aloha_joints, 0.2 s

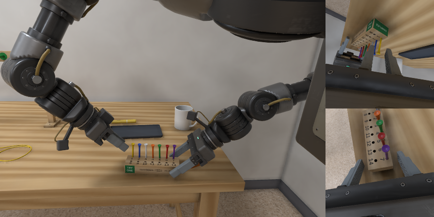R joints 71 -20 -113 70 -20 -7 -99, 380 328 23, -3 74 -67, 100 4 0, 76. L joints 111 43 136 105 70 15 76, 373 484 83, 36 -58 -73, 85 53 0, 25. Torso joints 742. Camera -104 337 362, 94 6 -32, 7 -100 3
[1.932, 0.753, 2.373, 1.833, 1.214, 0.262, 1.320, 0.23, 1.237, -0.356, -1.978, 1.220, -0.349, -0.124, -1.727, 0.69, 0.742]

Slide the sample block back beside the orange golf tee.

[1.983, 0.605, 2.296, 1.928, 1.174, 0.253, 1.285, 0.59, 1.261, -0.332, -1.963, 1.275, -0.361, -0.143, -1.711, 0.69, 0.742]
